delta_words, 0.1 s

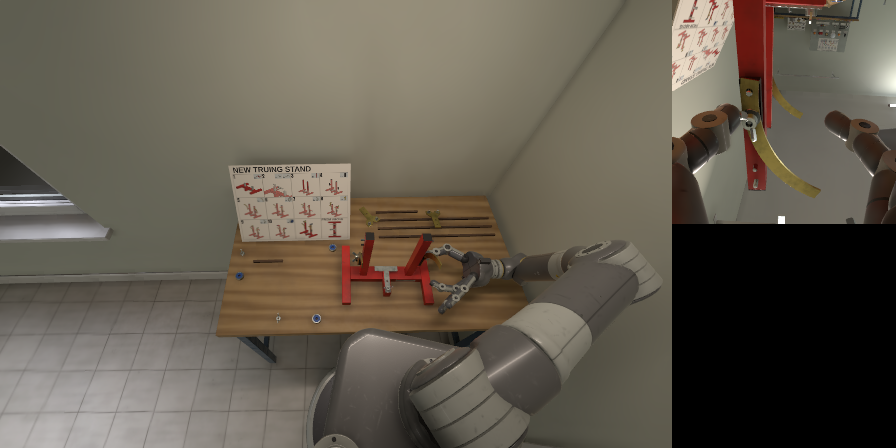R 312 842 386, -100 0 0, 0 0 -100, 76, tips 0 -51 176, 30 123 159, 0 48 178, -30 125 157. Base. Camera 980, 0 83 55, 100 0 0

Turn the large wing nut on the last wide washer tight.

R down 12 near 20 tipaway 0 open 1t500499500i500502498m500500500r500500500 B500500500
